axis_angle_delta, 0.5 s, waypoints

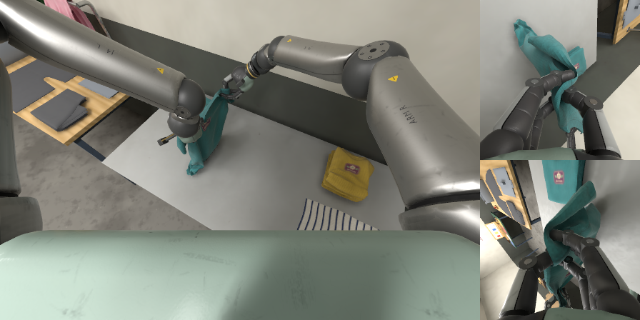R 746 62 1136, 13 67 -73, -32 -67 -67, 0, tips 0 3 140, 23 -6 142, 0 16 150, -23 -8 140. L 535 190 1138, 54 24 -81, 68 44 58, 0, tips 0 1 143, 23 12 141, 0 -13 150, -23 9 142. Base. Head 0 60. Camera 124 1 1646, 49 0 -87, 0 -100 0

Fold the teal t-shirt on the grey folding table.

right position: -0.9 -4.3 -3.2; rotation: 0.04 0.12 -0.99 1.0; thumb: 0.0 1.2 -0.7; index: 0.0 0.0 0.0; middle: 0.0 -2.4 -1.0; ring: 0.0 0.1 0.1
left position: -0.8 -4.4 -3.2; rotation: -0.03 -0.14 0.99 2.6; gripper: 0.0; thumb: 0.0 -1.8 -1.2; index: 0.0 0.0 0.1; middle: 0.0 2.3 -1.0; ring: 0.0 0.3 -0.2
base: 0.0 0.0 0.0
head: 0.0 -0.1
